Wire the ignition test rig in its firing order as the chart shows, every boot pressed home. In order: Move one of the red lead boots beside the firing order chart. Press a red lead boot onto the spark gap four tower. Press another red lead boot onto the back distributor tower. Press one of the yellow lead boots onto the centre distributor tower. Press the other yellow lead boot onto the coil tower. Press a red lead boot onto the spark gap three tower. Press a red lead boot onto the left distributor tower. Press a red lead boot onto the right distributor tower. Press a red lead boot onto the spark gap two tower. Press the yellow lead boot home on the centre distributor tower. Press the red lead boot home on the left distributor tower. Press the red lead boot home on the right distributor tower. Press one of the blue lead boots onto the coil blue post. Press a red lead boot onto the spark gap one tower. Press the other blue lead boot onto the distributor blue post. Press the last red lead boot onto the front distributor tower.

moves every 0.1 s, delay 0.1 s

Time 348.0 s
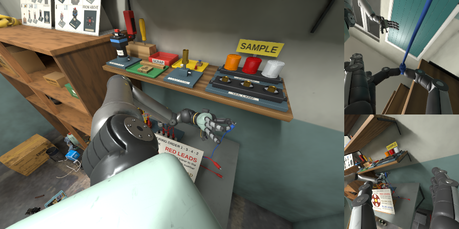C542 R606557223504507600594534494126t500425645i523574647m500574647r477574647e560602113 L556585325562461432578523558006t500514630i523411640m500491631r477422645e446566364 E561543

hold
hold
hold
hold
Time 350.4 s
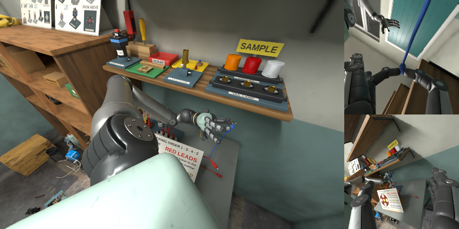C542 R605561227496507600585552500122t500429646i523569647m500569647r477569647e562602114 L556585325562461432578523558006t500514630i523411640m500491631r477422645e446566364 E561543

R496513510499495518500t500503499i500496499m500496499r500496499
R495514511499495518500t500503500i500496500m500496500r500496500
R495514511498496518500t500503500i500495500m500495500r500495500
R494514512497496518500t500504500i500495500m500495500r500495500
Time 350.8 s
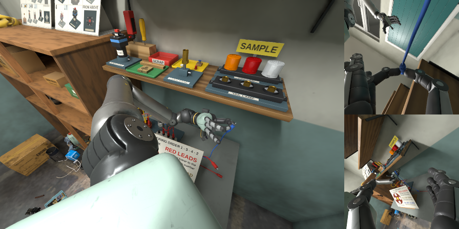C542 R604568232487506599568574504114t500433645i523564647m500564647r477564647e564601115 L556585325562461432578523558006t500514630i523411640m500491631r477422645e446566364 E561543

R493515512497496518500t500507500i500495500m500495500r500495500
R493516513497496518500t500504500i500495500m500495500r500495500
R492516513496497518500t500506500i500495500m500495500r500495500
R491516513496497517500t500507500i500495500m500495500r500495500
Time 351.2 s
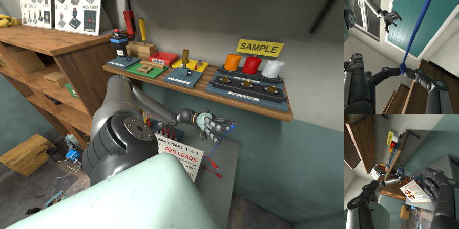C542 R601575238480507598545589503102t500438645i523558647m500558647r477558647e567602116 L555585325562461432578523558006t500514630i523411640m500491631r477422645e446566364 E561543

R490517514496497517500t500508499i500495500m500495500r500495500
R489519516495498518500t500508499i500495500m500495500r500495500
R487519516494498518500t500506499i500495500m500495500r500495500
R486519516494499517500t500501500i500495500m500495500r500495500
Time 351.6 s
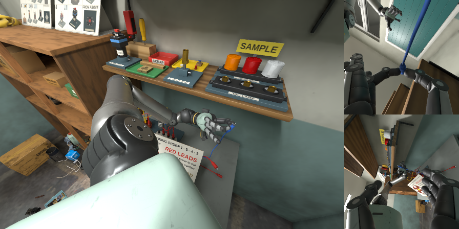C542 R596583245474507596520598498088t500447645i523552647m500552647r477552647e569605120 L555585325562461432578523558006t500514630i523411640m500491631r477422645e446566364 E561543

R485520517493499517500t500503500i500495500m500495500r500495500
R484520518493500517500t500502500i500495500m500495500r500495500
R483521519493500518500t500506500i500495500m500495500r500495500
R482521519493501517500t500504500i500495500m500495500r500495500
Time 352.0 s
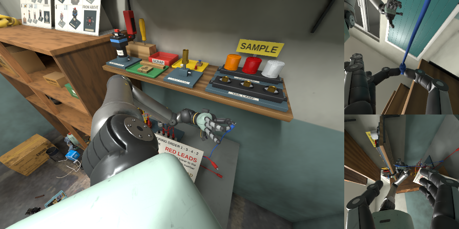C542 R590592253471509595493599488080t500449645i523547646m500547646r477547646e570609125 L555585325562461432578523558006t500514630i523411640m500491631r477422645e446566364 E561543

R481521519492501517500t500506500i500495500m500495500r500495500
R480521519492502517500t500504500i500495500m500495500r500495500
R481520519492502517500t500506500i500495500m500495500r500495500
R480520519492502516500t500508500i500495500m500495500r500495500
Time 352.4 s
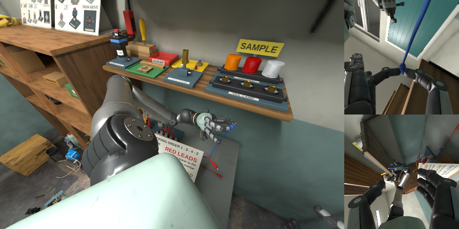C542 R582602262471512595468592478069t500454645i523541646m500541646r477541646e569616131 L555585325562461432578523558006t500514630i523411640m500491631r477422645e446566364 E561543

R480520519492503516500t500504500i500495500m500495500r500495500
R480520518491503516500t500505500i500495500m500495500r500495500
R479520518491503516500t500505500i500495500m500495500r500495500
R480519519491503516500t500506500i500495500m500495500r500495500e491517521
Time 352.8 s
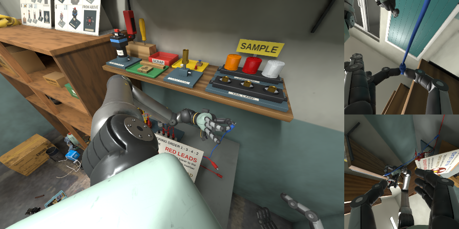C542 R574611271471517594445578469058t500460645i523536647m500536647r477536647e566622138 L555585325562461432578523558006t500514630i523411640m500491631r477422645e446566364 E561543

R480518519491504516500i500495500m500495500r500495500
R481517519491504516500t500505500i500495500m500495500r500495500
R481518519491503516500t500505500i500495500m500495500r500495500
R481517520491503516500t500505500
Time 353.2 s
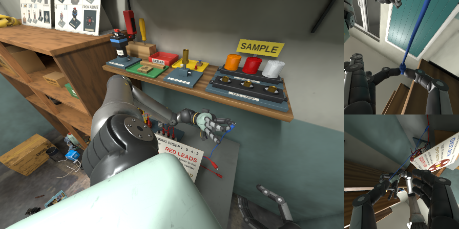C542 R566619280471522593427558464047t500466645i523531647m500531647r477530647e562629147 L556585325562461432578523558006t500514630i523411640m500491631r477422645e446566364 E561543

R481517521491503516500t500502500i500499500m500499500r500499500
R482517522491503515500t500509498i500495499m500495499r500495499
R483516524491503514500t500501500i500499500m500499500r500499500
R484513524493503512500t500504500i500498500m500498500r500498500
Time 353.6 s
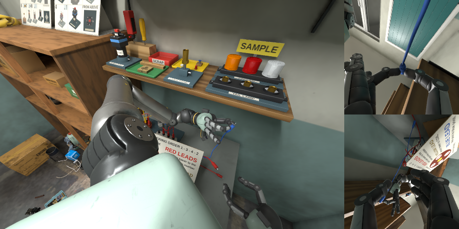C542 R558627291470527591414534462038t500471644i523527646m500527646r477527646e559633158 L556585325562461432578523558006t500514630i523411640m500491631r477422645e446566364 E561543

R487510521495502508500t500499501i500501501m500501501r500501501
R491507516497501504500i500501500m500501500r500501500
R495504508 L500499498
R498501502
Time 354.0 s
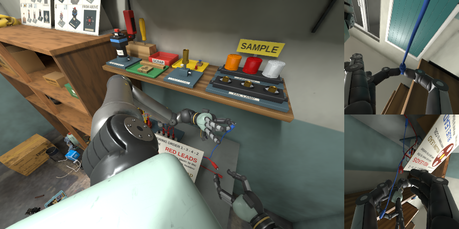C542 R554631298469529591411525462040t500470645i523528647m500528647r477528647e557636165 L556585325562461432578523558006t500514630i523411640m500491631r477422645e446566363 E561543

hold
R500499498
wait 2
R499499497
hold
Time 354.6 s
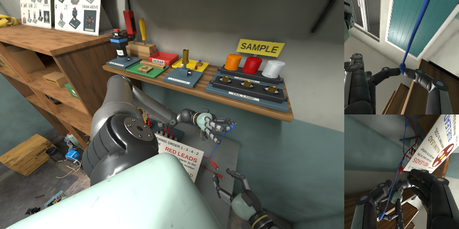C542 R554631298469530591411525462040t500470645i523528646m500528646r477528646e557636165 L556585325562461432578523558006t500514630i523411640m500491631r477422645e446566363 E561543

R500499497
hold
hold
hold
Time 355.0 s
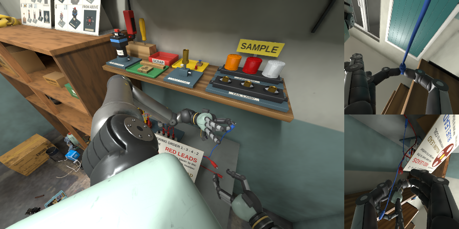C542 R554631298469530591411525462040t500470645i523528646m500528646r477528646e557635165 L556585325562461432578523558006t500514630i523411640m500491631r477422645e446566364 E561543

hold
hold
hold
hold
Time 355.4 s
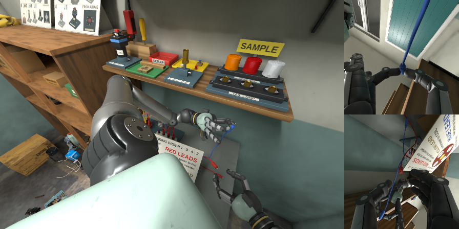C542 R554631298469530591411525462040t500470645i523528646m500528646r477528646e557635165 L556585325562461432578523558006t500514630i523411640m500491631r477422645e446566363 E561543

hold
hold
R498502505t500501500i500499500m500499500r500499500
R497506511t500502500e495504513
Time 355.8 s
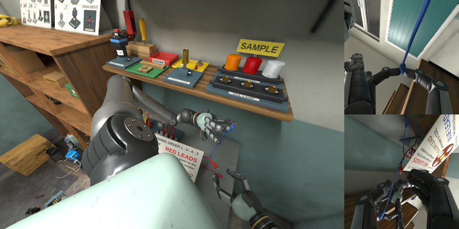C542 R554631298469530591411525462040t500470645i523528646m500528646r477528646e557636166 L556585325562461432578523558006t500514630i523411640m500491631r477422645e446566364 E561543

R496509517e494504518
R495509520t500505499i500498500m500498500r500498500e495503519
R494507519t500503500i500497500m500497500r500497500e496502519
R494506516t500505500i500495500m500495500r500495500
